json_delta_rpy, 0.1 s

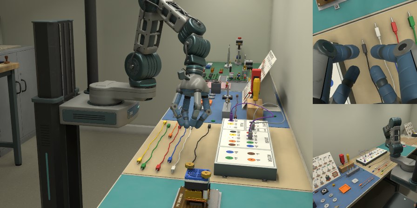R 457 -306 148, -1 -44 -90, -46 80 -39, 32, tips 0 -25 158, 26 0 157, 0 26 157, -26 0 157. Base. Camera 617 -1551 525, -21 95 -24, 98 22 1

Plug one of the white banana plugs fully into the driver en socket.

{"arm": {"position": {"x": -8.6, "y": -13.0, "z": -9.3}, "rotation": {"roll": -1.0, "pitch": 1.4, "yaw": 2.8}}}
